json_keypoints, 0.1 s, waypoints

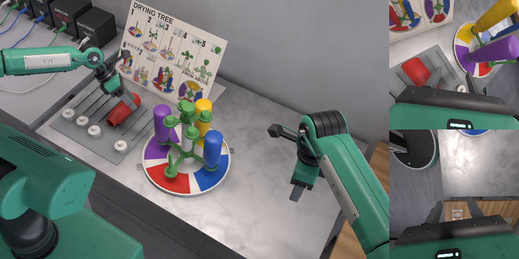R 512 -331 331, -1 -1 -100, 99 17 -1, 60. L 638 285 130, 16 -57 -80, -66 -67 34, 61. Base. Camera -48 -359 1141, 54 31 -78, 54 -84 4
{"right": {"points": [512.8, -329.3, 451.4, 472.4, -337.5, 331.7, 551.6, -324.1, 331.0]}, "left": {"points": [618.7, 354.1, 227.0, 611.1, 258.5, 144.2, 664.9, 312.4, 116.7]}, "base": [0.0, 0.0, 0.000]}

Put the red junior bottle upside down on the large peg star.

{"right": {"points": [513.9, -329.9, 451.5, 472.3, -338.2, 332.2, 551.4, -324.3, 330.7]}, "left": {"points": [632.4, 355.8, 230.4, 624.1, 271.8, 136.0, 666.5, 335.7, 110.1]}, "base": [-0.8, -0.2, 0.000]}
